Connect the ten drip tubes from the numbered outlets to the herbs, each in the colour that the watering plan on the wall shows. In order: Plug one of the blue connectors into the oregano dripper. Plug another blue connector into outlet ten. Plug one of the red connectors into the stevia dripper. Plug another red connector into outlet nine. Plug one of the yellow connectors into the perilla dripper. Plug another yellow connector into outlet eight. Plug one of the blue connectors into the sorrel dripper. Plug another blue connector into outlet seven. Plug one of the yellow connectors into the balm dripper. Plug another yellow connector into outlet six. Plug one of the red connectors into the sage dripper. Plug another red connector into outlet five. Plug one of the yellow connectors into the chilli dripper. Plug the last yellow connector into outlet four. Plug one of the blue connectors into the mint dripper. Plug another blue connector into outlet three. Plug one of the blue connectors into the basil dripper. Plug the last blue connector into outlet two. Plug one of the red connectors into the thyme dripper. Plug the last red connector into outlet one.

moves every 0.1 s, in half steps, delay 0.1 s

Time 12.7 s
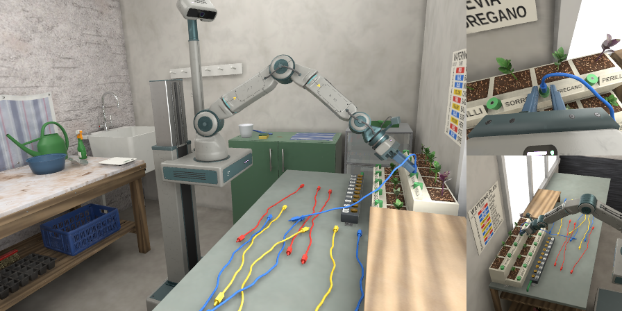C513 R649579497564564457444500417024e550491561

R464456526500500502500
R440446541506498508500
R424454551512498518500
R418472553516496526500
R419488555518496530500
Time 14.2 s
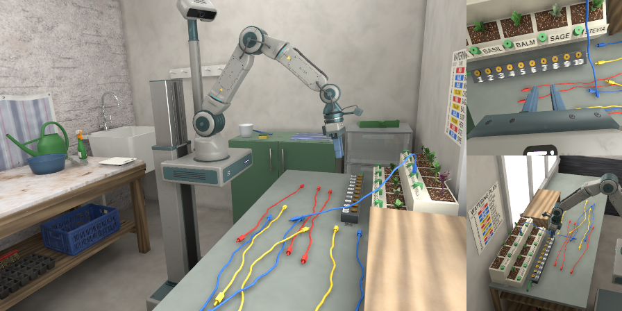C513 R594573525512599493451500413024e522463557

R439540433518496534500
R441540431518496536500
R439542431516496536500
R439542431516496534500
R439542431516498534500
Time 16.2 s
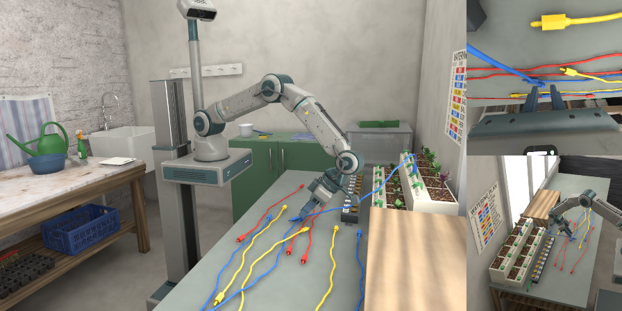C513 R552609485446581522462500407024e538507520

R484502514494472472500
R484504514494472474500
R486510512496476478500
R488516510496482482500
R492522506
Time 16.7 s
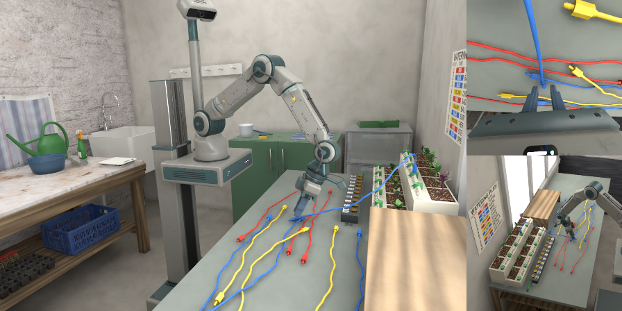C513 R548611489461592506485500401024e531490525

R496522502500496496500
R500516500
R500506500
hold
R500500500500502500476
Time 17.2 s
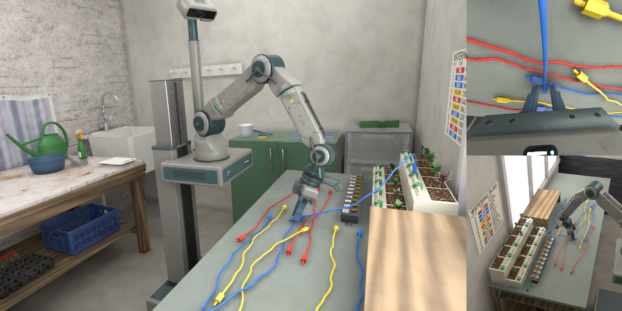C513 R547615489464593504488500401024e530490525

hold
R500500500500500500500
hold
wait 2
R502474500500504496500
R504450500498510488500
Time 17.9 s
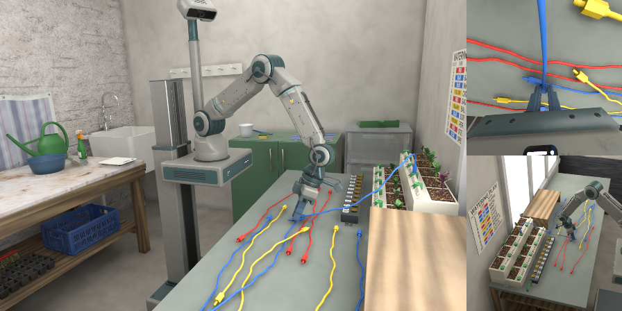C513 R547615489464593505487500401013e530490525

R510440500496516478500
R520450502496520472500
R530458504494522468500
R536466504492522468500
R540472504490520468500
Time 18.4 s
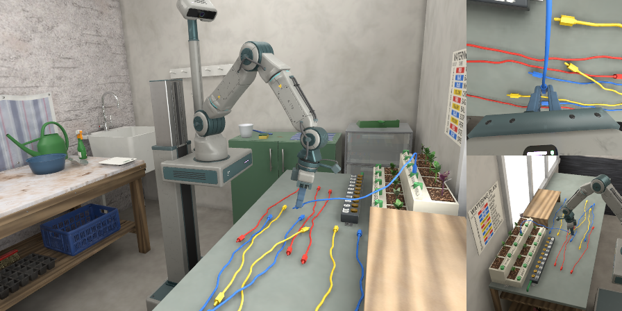C513 R552602489484599505474500404013e520478528

R546478506490520468500
R546482506488520468500
R546484506486520468500
R548486506484520468500
R548484506484520468500
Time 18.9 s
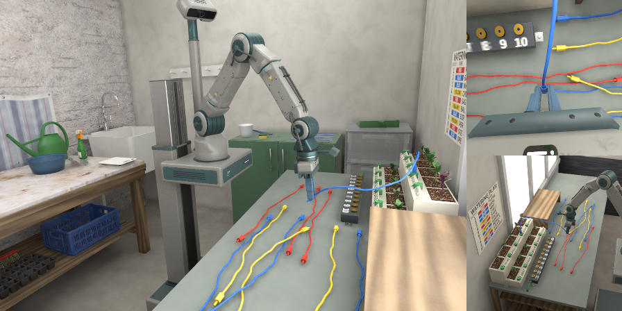C513 R563597490512599494456500410013e514471531

R550486506484518468500
R552486506482514468500
R554488505480508468500
R556488505478502468500
R556494501478500466500
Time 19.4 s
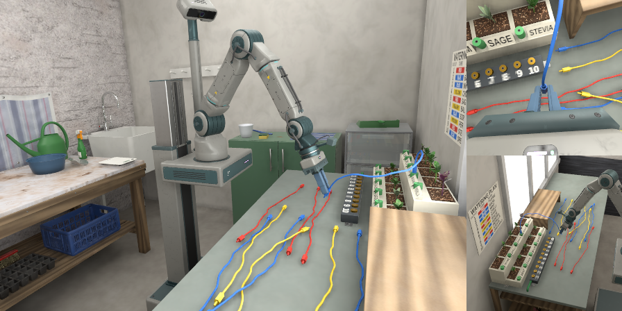C513 R576593492537590475444500417013e514468536

R558500497478500466500
R556508491480500466500
R554516489480498468500
R548528482484500474500
R542534480490500484500
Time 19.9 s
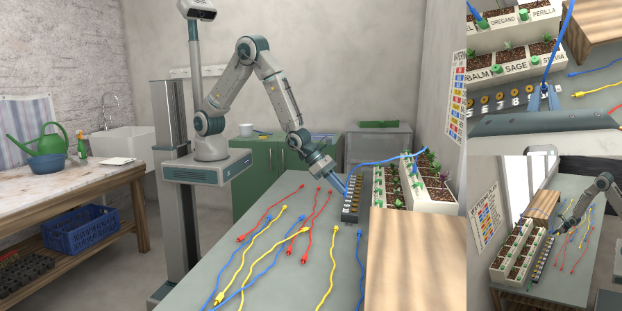C513 R590594490560569460444500417013e519475530

R526522486
R508508494
hold
R500500500
hold
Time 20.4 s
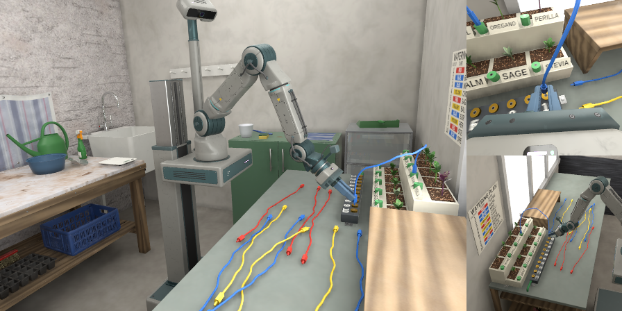C513 R596599487564563456444500417013e524482526

R500500500
R498508498498500500500
R498516498496500500500
R498520500496500500500
R500520500
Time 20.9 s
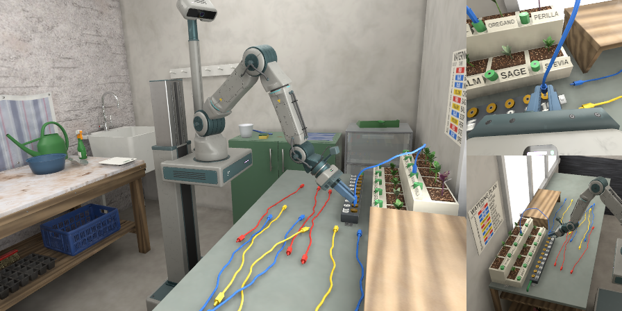C513 R596600487564562456444499417013e525483526

R500520500
R500524500500500502500
R500528500502500504500
R500532500
R498530500
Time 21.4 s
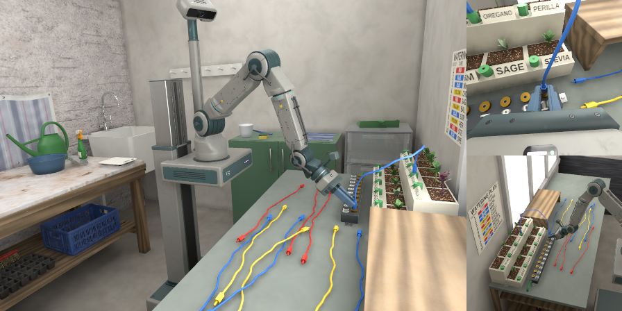C513 R596605487564562455444498417013e527487524

R498522500
R498510500
R498502502502500502500
R498498502
R498496502
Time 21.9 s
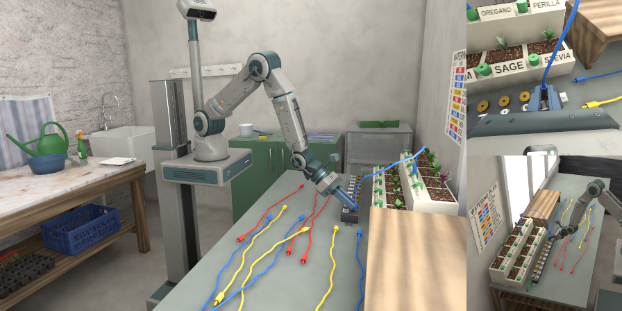C513 R596606487564562455444498417013e527488524

hold
hold
hold
R498498500500500500511
hold
R498500500
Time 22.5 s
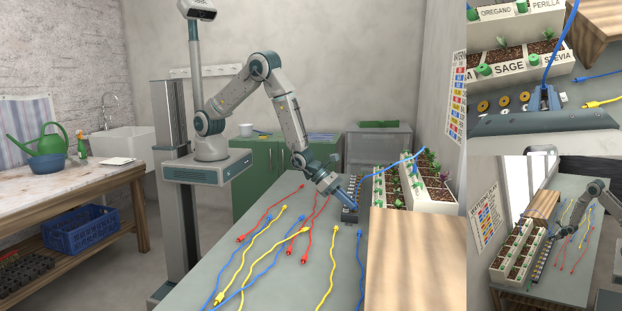C513 R596606487564562455444498417017e527487524

hold
R496498502
R480480516
R464462528502502502500
R462462534512508510500
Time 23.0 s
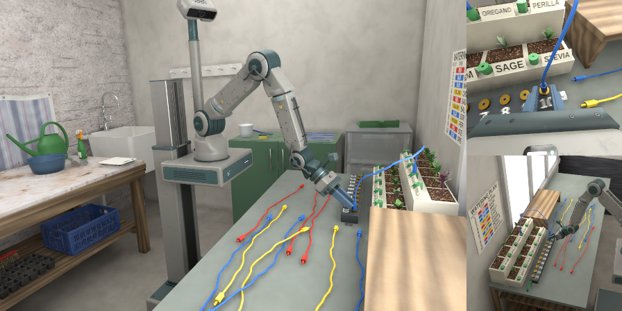C513 R594604488564562455444498417024e526486525

R470472536520516518500
R480482536526518522500
R488488538530518520500
R492492536532518516500
R496496536532518514500
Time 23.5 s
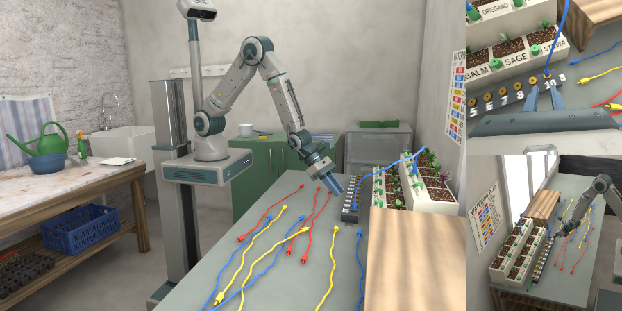C513 R588597498550577461434505425024e523473537

R498498536532518512500
R502498536532518510500
R502500536534520508500
R502502536534520506500
R502502534532520506500
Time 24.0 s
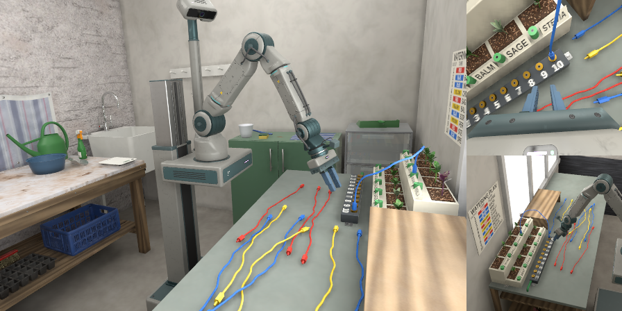C513 R588597507538590479422519440024e525470545

R504502534530522506500
R504504536530524508500
R504504534528524508500
R504502534528524510500
R504502534528524510500
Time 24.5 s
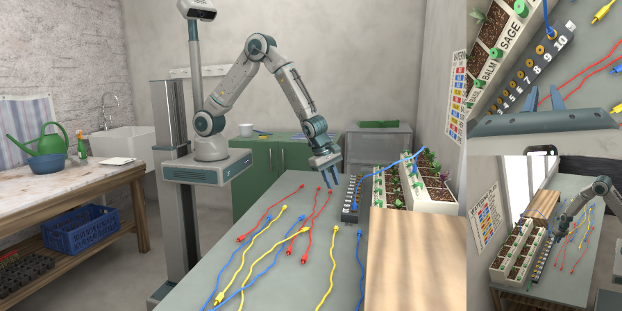C513 R589597516530595498411528464024e528471547

R504502536526524512500
R504502534526524514500
R502504534528524514500
R504504534528522514500
R502504532528522516500
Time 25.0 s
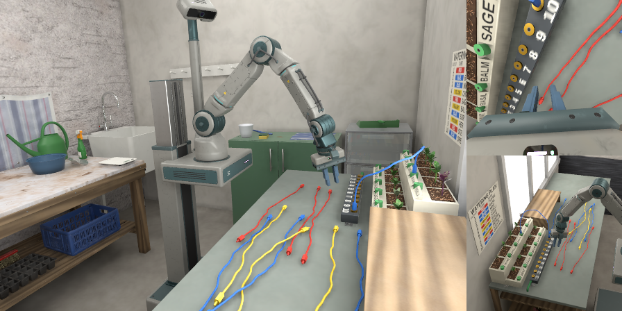C513 R590598526522596516403523491024e532474550

R504504536528522516500
R504506536530520514500
R504508536530520512500
R504510534532520510500
R504514534532520508500
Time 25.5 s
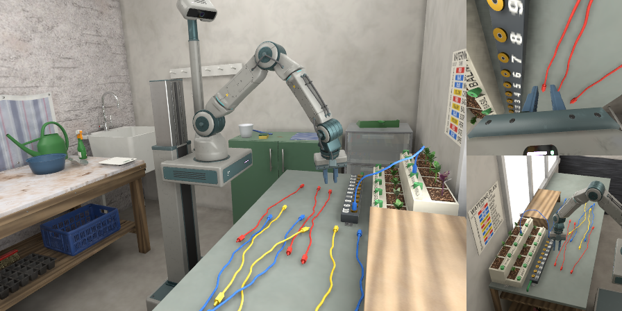C513 R591599535515591538402510514024e537479548

R504520532532520504500
R504526530532518500500
R504536524526514500500
R504542516516510500500
R502528510508506498500
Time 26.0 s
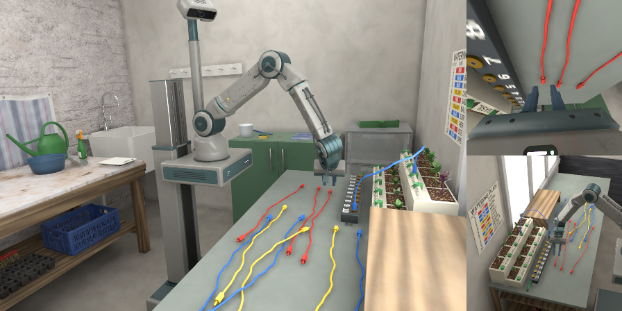C513 R592606542520579558405501532024e539488538

R500510504
hold
hold
R508504520
R516510538
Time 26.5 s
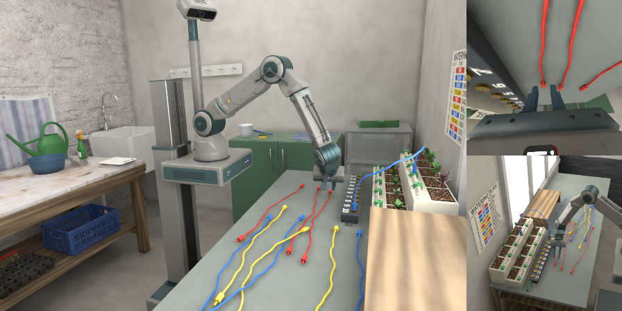C513 R593609544522576561406500534024e540491536

R518520540500500502500
R514526528
R506524514
R502520504
R500512500
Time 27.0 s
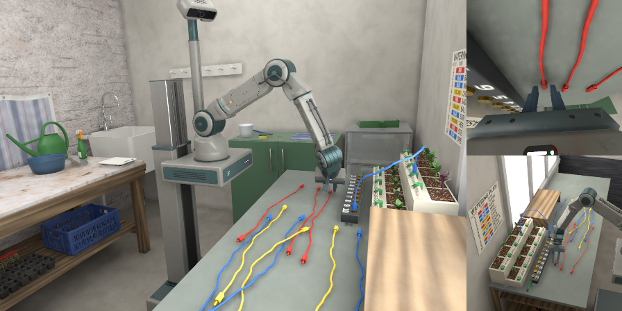C513 R596614551522577561406499534024e543494538

hold
hold
R498500500500500500476
hold
hold
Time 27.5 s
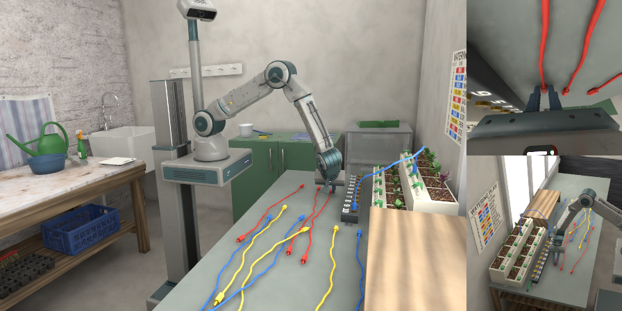C513 R596616551522577561406500534013e544495538

hold
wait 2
R500468498498500500500
R498436496494498502500
R484414490486490504500
R466416484480482506500
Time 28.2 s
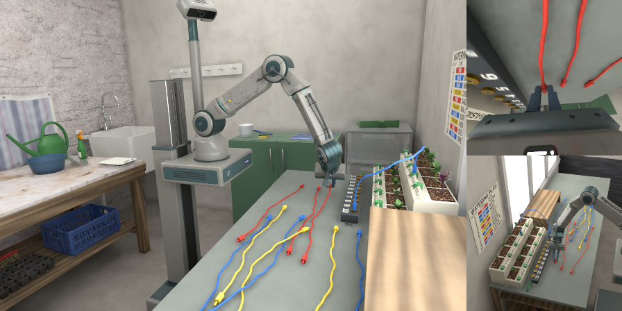C513 R596607551521578558406500533013e542490540

R448434470474478508500
R432456461470478508500
R424476457468476506500
R422488455468476504500
R420494455468476504500
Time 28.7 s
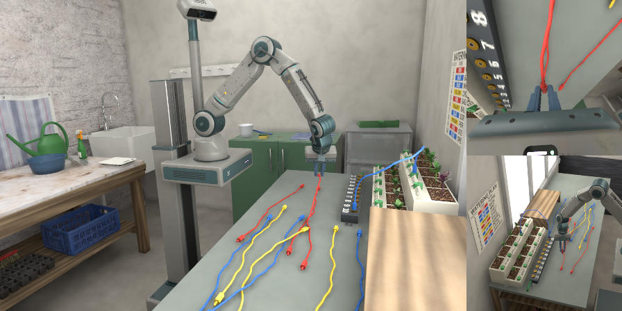C513 R580594542506592540401501514013e533473552

R418496455468476504500
R418494455468476502500
R420494455468476500500
R424492451468476498500
R433490447468476498500
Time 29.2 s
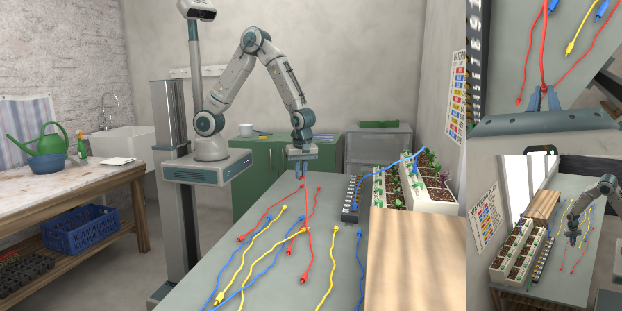C513 R559593531500599513400500494013e524464558

R473482442468476496500
R519474440468476494500
R558472449468476494500
R576474461468478492500
R584474469470478490500
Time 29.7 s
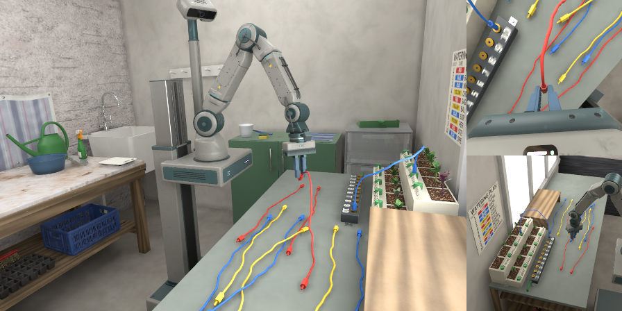C513 R560587517504599485404500473013e520460565

R586474469470476488500
R584476467470476486500
R584480465470476486500
R582484459472478484500
R580488455472478482500
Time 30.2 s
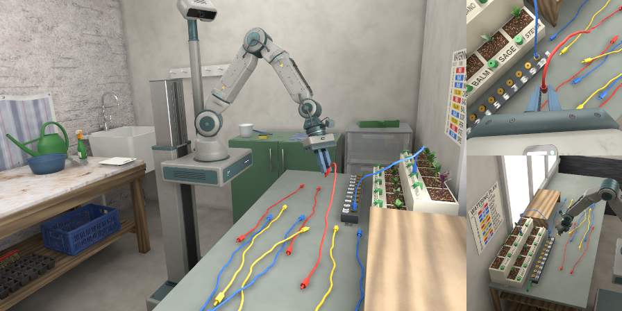C513 R582581508520590462412499453013e527463573

R576492449474476482500
R571498445474476482500
R569506439474476480500
R565514437476478478500
R565528437480480480500
